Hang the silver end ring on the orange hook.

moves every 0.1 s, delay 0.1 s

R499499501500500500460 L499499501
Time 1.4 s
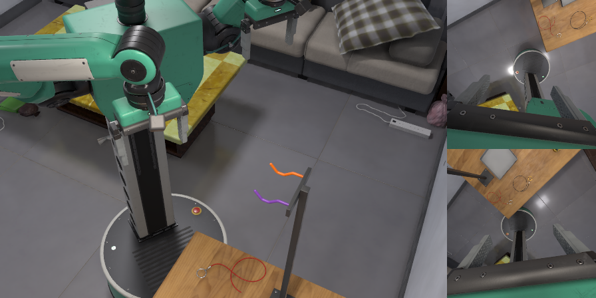C547 R473664402499600500413500451110e381623416 L531662482500600499413500451110e570619567

R499502502500501500460
R500507503500502500460
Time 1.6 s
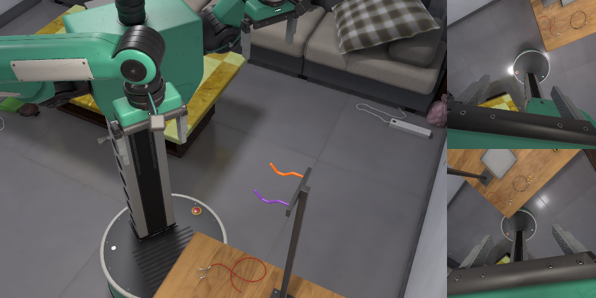C547 R473664402499600500413500451095e381623416 L531662482500600499413500451110e570619567

R501516504500505500471
R503526505500507500500
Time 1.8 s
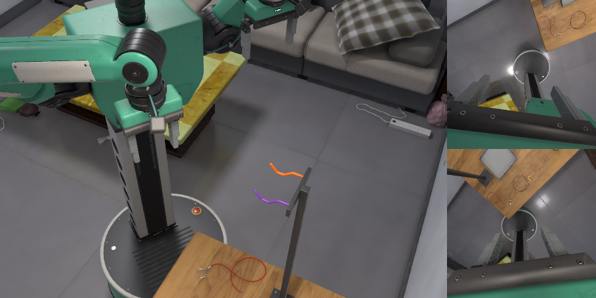C547 R473666403499600500412500453058e381623416 L531662482500600499413500451110e570619567

R505536506500510500500e503505495
R507545508500513499500e505505495
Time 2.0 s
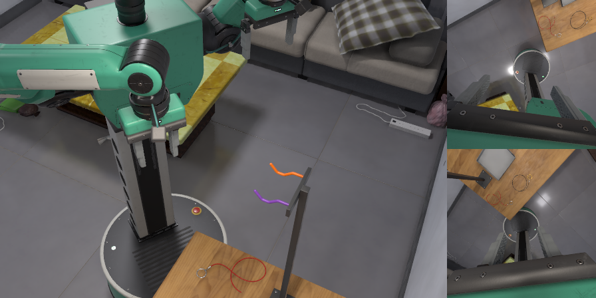C547 R474673404499600501409499458056e381624415 L531662482500600499413500451110e570619567

R508551510500515499500e508506493
R508555511500516500500e512507492
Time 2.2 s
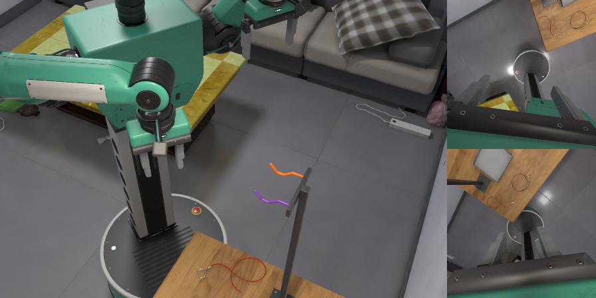C547 R476684406500600501405500468056e382625414 L531662482500600499413500451110e570620567

R509557511500516500500e517508492
R509557512500516500500e520509492
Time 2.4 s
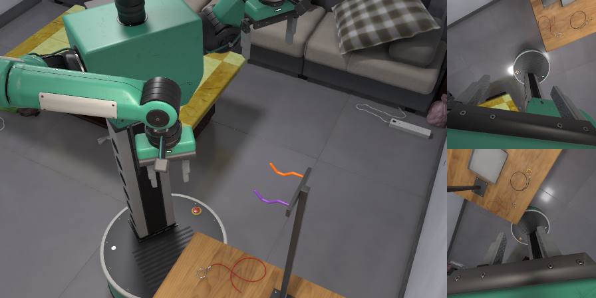C547 R478696408499600501402499480056e385626412 L531662482500600499413500451110e570619567

R509556512499516499500e522509492
R509557512499517499500e526510492
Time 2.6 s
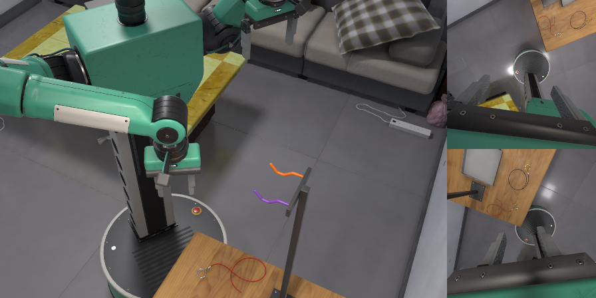C547 R479706410499600501401499489056e389628411 L531662482500600499413500451110e570620567

R509556511500516499500e529511492
R509557511500516499500e533514492
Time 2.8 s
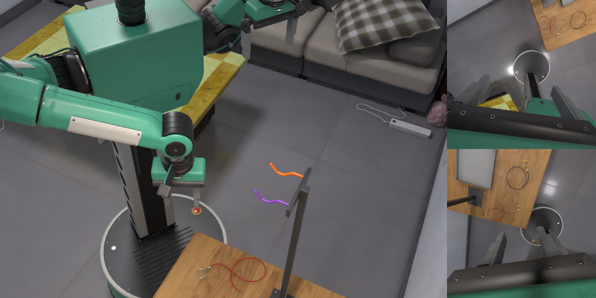C547 R482722413499600500400499505056e394630409 L531662482500600499413500451110e570620567

R509557511500516500500e531524486
R509557512500516500500e529533483
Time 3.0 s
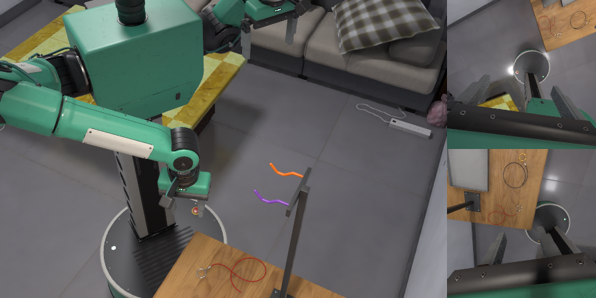C547 R484734415499600500402499517056e401632408 L531662482500600499413500451110e570619567

R509557511500517499500e527539482
R508557511500517499500e524544481
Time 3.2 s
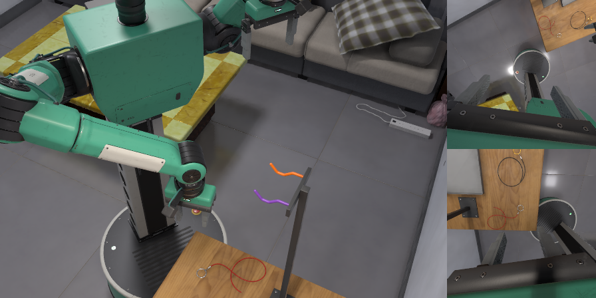C547 R486747418499600500404499529056e408639404 L531662482500600499413500451110e570620567

R508556511500516499500e525545484
R508558511499516499500e525548487
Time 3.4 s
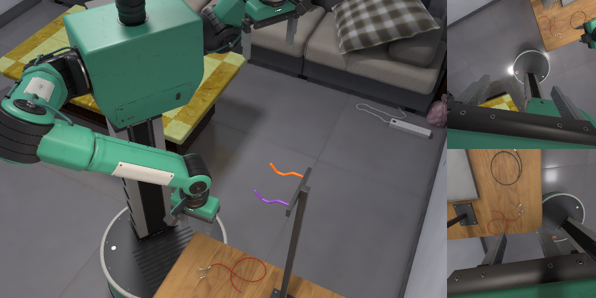C547 R488759420499600501409499541056e413648400 L531662482500600499413500451110e570619567

R508558510499517499500e522551489
R507557509500517499500e515557489
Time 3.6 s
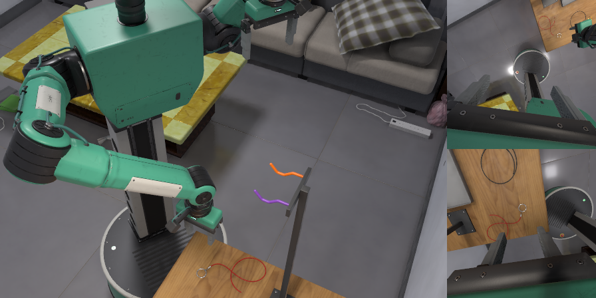C547 R490772422499600500415499552056e419658397 L531662482500600499413500451110e570619567

R506556508500516500500e516555493
R504554506500515500500e512553496
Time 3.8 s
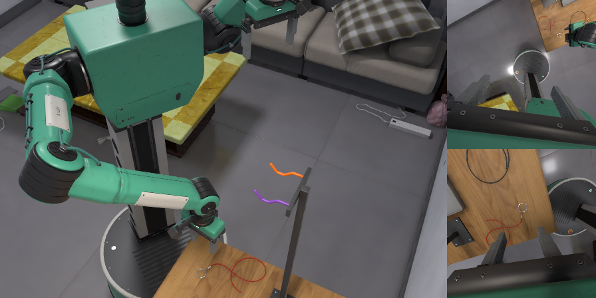C547 R492785424500600501422499562056e423670395 L531662482500600499413500451110e570620567

R503548505499513499500e508550498
R502539504499511499500
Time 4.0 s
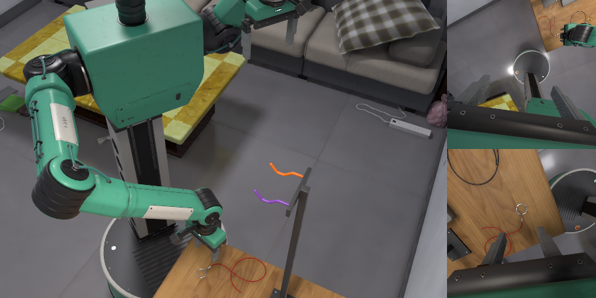C547 R494796425499600501429499571056e426682394 L531662482500600499413500451110e570620567

R500527503500508499500
R499518502500505499500
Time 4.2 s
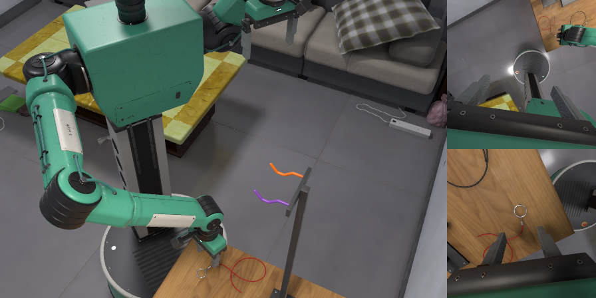C547 R494804426500600500435500576056e427690394 L531662482500600499413500451110e570618567

R499509501500503500500
hold
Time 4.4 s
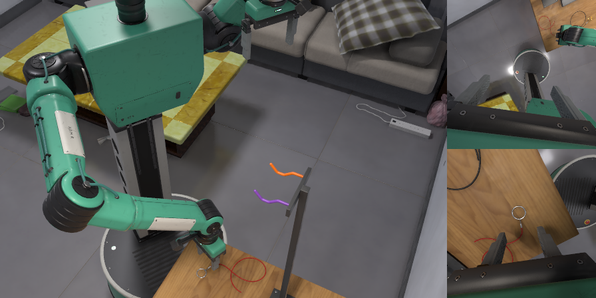C547 R494807426500600500437500577056e428694395 L531662482500600499413500451110e570619567

R499499500
hold
hold
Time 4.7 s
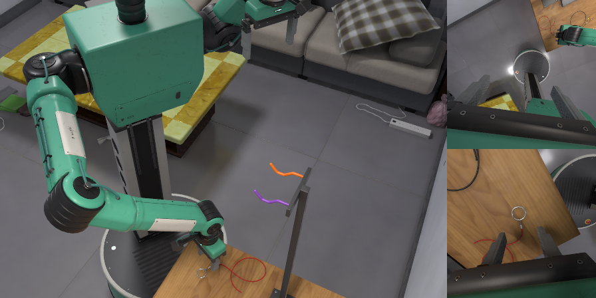C547 R494808426500600501438499578056e428695395 L531662482500600499413500451110e570619567

hold
hold
R498498501
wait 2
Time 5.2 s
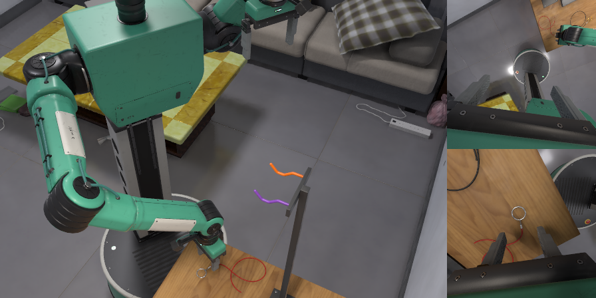C547 R494808426500600501438499578056e428694395 L531662482500600499413500451110e570619567

R498500500499500499460
R499503500499500499460e499507500
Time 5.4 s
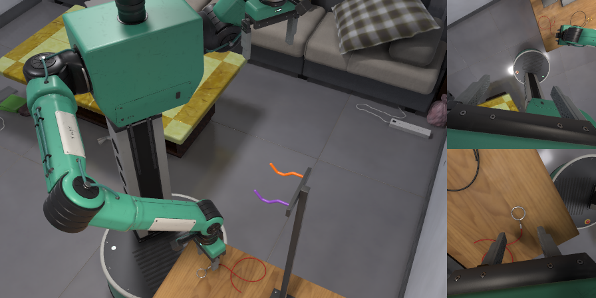C547 R494807426500600501438499578056e428694395 L531662482500600499413500451110e570619567

R500507501500500500464e498513500
R500512502e495522500
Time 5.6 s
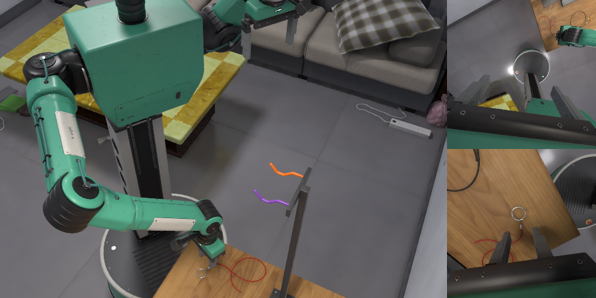C547 R494808426500600500438501578028e428695395 L531662482500600499413500451110e570619567

R501515503e499522502
R501515502
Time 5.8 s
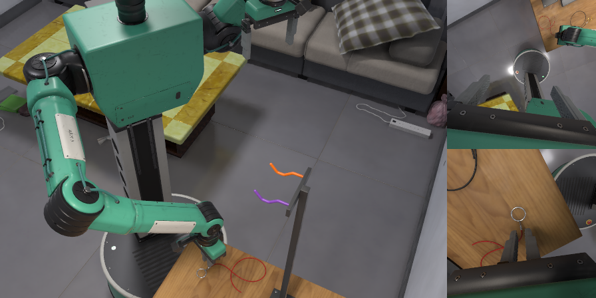C547 R494810427500600500438500578013e427699395 L531662482500600499413500451110e570619567

R500513501
R499511501
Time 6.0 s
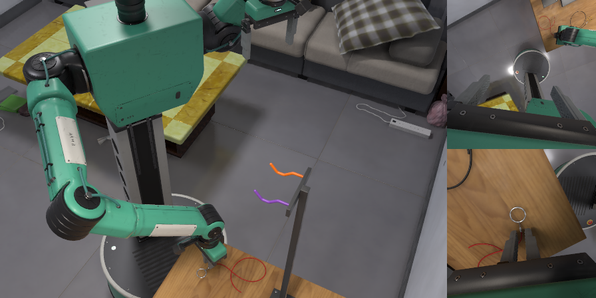C547 R495814427500600500438500578013e427703395 L531662482500600499413500451110e570618567

R499509501
R499507501
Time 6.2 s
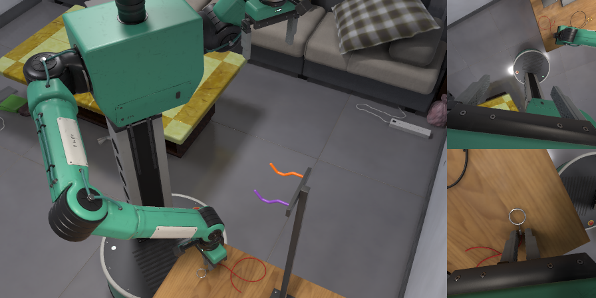C547 R495817427500600500438500578013e428705396 L531662482500600499413500451110e570619567

R499504500
R499501500
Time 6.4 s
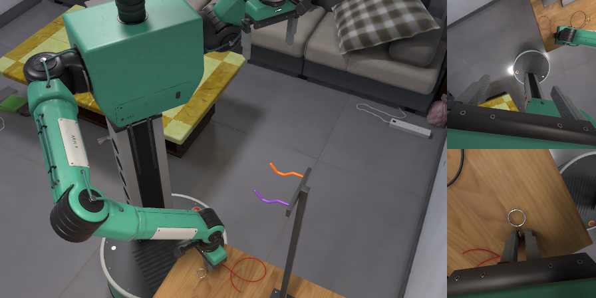C547 R495818427500600500438500578013e428706396 L531662482500600499413500451110e570619567

hold
hold
